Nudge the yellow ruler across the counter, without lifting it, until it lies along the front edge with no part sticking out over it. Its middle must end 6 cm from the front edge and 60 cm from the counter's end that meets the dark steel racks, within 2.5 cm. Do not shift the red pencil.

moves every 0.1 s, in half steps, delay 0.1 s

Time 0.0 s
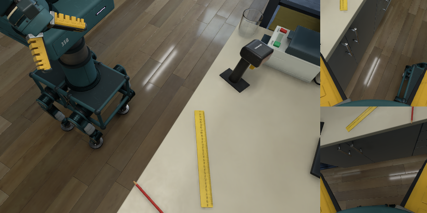C559 R451601349565572475449517416087e365521408 L519619435488565425403507522087e475531511

hold
R511506496500498500500
R531514490498496502500
R548522485499494504500
R554526482499492506500
R554526482499492506500
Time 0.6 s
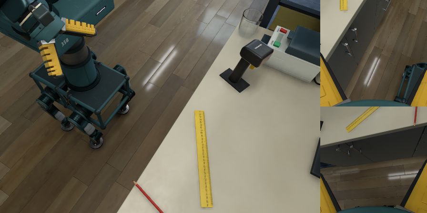C559 R458604347565573477452516414087e369522401 L519619435488565425403507522087e475531511

R554526484499492506500
R558528484499492504500
R560528481499492504500e539526432
R560530481499490506500e553522446
R576540480497486509500e578528446
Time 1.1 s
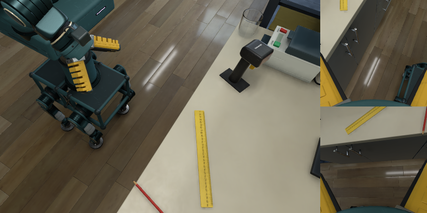C559 R472611342562576482457513410087e377527383 L519618435488565425403507522087e475531511

R587552474496486511500e594534447
R592558469496486513500e603540453
R594558469498484513500e609546460
R592560471498482511500e610552468
R592562471496482511500e610556477
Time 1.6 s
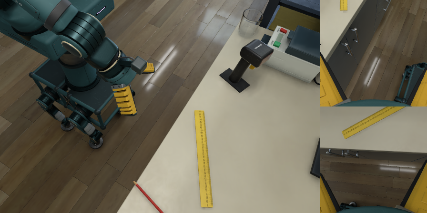C559 R495625335556582489469508405087e401536370 L519619435488565425403507522087e475531511

R590566472496482513500e608564479
R587568472496482513500e598574479
R587574472496480513500
R585578473496478513500
R581580474498478513500
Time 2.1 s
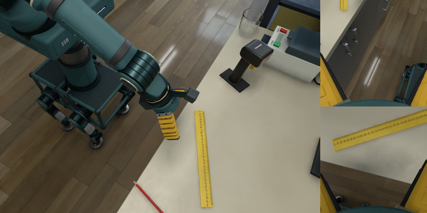C559 R519643328547588495486502401087e428554364 L519618435488565425403507522087e475531511

R575580475498480513500
R567580478497486509500
R556574482
R540558485
R524540488
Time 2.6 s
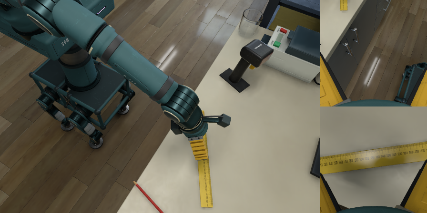C559 R536663323540592499498500400087e447583362 L519619435488565425403507522087e475531511

R513522492
hold
R500500500500500500500
hold
hold
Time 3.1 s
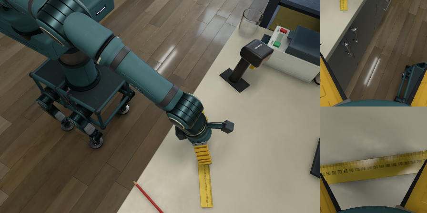C559 R538667322541591499498500400087e450592362 L519618435488565425403507522087e475531511

R506514499
R512526500
R514540501
R512544500
R506540501
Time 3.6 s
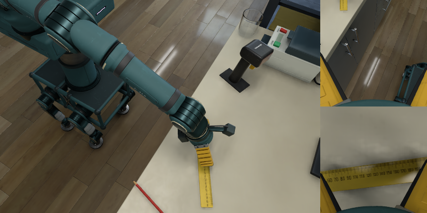C559 R541672322540591499498500400087e452597363 L519619435488565425403507522087e475531511

R504528501500502500500
R502514510500506500500
R497506519500510500500
R495504527500516500500
R495504529500520502500
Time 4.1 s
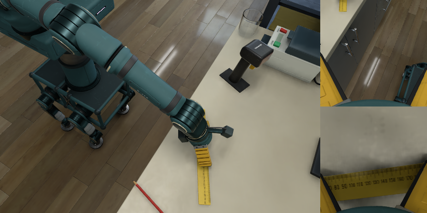C559 R541677324541591497493500400087e454601364 L519618435488565425403507522087e475531511

R497504529500522502500
R497504527500522502500
R497504527500522500500
R497504527500522500500
R496504525500524502500e521476541
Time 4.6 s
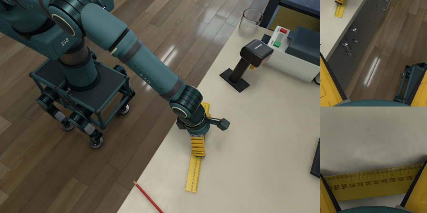C559 R540677332539592490475500403087e456591369 L519618435488565425403507522087e475531511

R496504525500524502500e525478548
R497504527500522502500e525482550
R495504529500522502500e523484551
R495506531500522502500e524486557
R495504531500520502500e525490559
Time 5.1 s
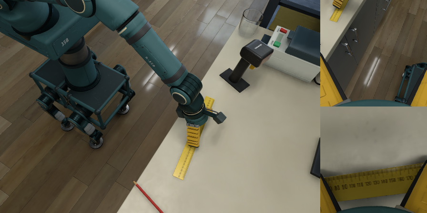C559 R539677338535592483456500410087e461585381 L519619435488565425403507522087e475531511

R495504529500514502500e521492551
R496504523500508500500e513494536
R496504513500504500500
hold
hold
